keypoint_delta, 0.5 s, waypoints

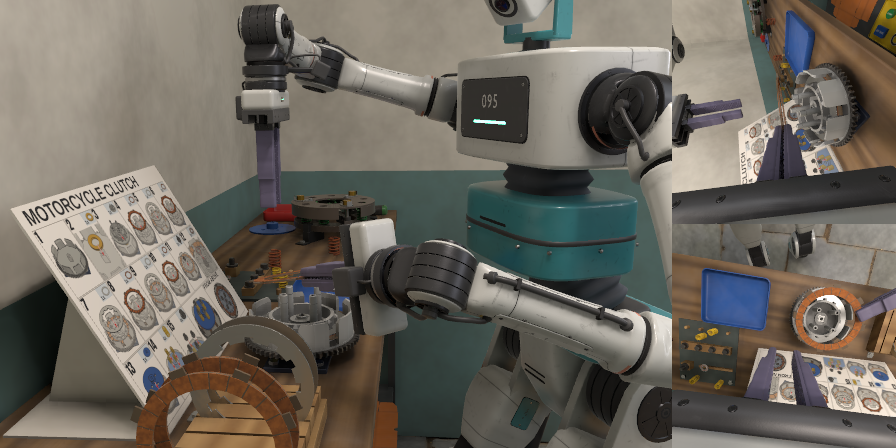R -106 156 980, 0 100 0, -11 0 -99, 26. L -36 239 823, -54 23 81, 12 97 -19, 2. Base. Camera 1196, 0 20 98, 100 2 0

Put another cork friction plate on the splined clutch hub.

R500500500 L498521497501496501502505499 B500500500
